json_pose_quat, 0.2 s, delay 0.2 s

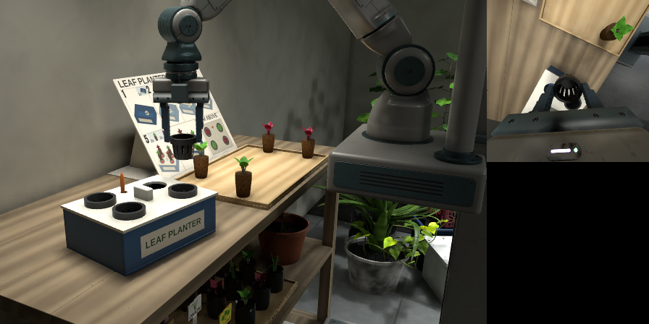R 451 335 179, 0 0 -100, -90 -44 1, 55. Base. Camera -67 1150 404, 40 -87 -28, -91 -42 1
{"arm": {"position": [0.451, 0.335, 0.179], "rotation": [0.003, 0.847, -0.531, 0.000], "gripper": 0.055}, "base": [0.000, 0.000, 0.000]}

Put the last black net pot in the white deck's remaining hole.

{"arm": {"position": [0.477, 0.396, 0.153], "rotation": [0.001, 0.847, -0.532, 0.000], "gripper": 0.054}}
